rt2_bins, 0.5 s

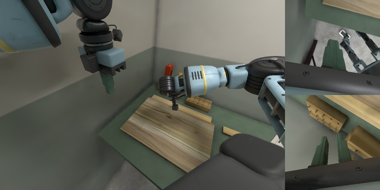R 503 -448 135, 8 -76 -64, 48 60 -65, 18. L 463 -53 340, -1 0 -100, -85 -53 0, 0. Base. Head -25 40. Camera 190 -36 532, 69 -32 -64, -42 -91 0

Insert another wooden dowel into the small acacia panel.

0 133 93 122 115 75 81 214 128 128 128 128 128 128 255 128 128 128 128 128
